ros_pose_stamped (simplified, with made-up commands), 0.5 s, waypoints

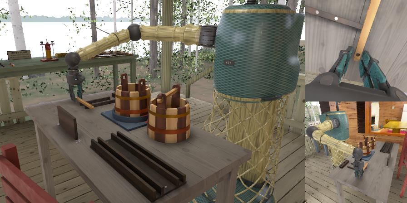R 733 -698 813, 0 0 -100, 100 -5 0, 30. Base. Camera 1326 687 1271, -63 -71 -32, -75 66 1
pose: {position: {x: 0.7325, y: -0.6978, z: 0.8133}, orientation: {x: -0.724, y: -0.690, z: 0.000, w: 0.002}}
gripper: {position: 0.0300}
base: {forward: 0.0000, left: 0.0000, turn_left: 0.000}

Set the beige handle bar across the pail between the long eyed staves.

pose: {position: {x: 0.7330, y: -0.6985, z: 0.8087}, orientation: {x: -0.724, y: -0.690, z: 0.000, w: 0.001}}
